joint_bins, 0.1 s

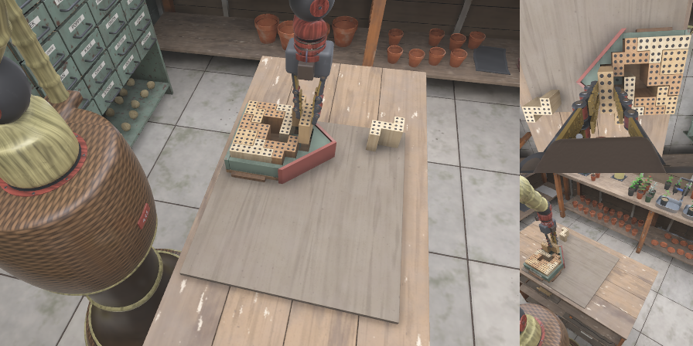R joints -25 21 27 89 0 42 120, 567 251 1020, 1 0 -100, -100 9 -1, 25. Torso joints 320. Base. Camera 605 -425 1646, -15 60 -78, 98 16 -6

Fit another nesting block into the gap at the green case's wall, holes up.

128 129 129 128 128 127 128 2 128 128 128 128
